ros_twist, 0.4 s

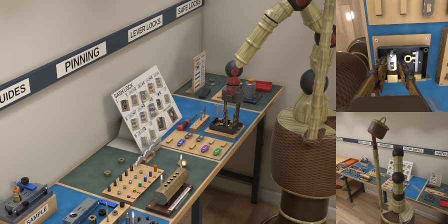R 363 188 47, 0 1 -100, 100 2 0, 30. Base. Camera -405 2231 1137, 43 -79 -43, -88 -48 0

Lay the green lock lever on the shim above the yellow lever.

twist: {linear: {x: -0.003, y: 0.012, z: 0.082}, angular: {x: 0.00, y: 0.00, z: 0.00}}
gripper: {position: 0.030}
cmd_vel: {linear: {x: 0.000, y: 0.000}, angular: {z: 0.000}}
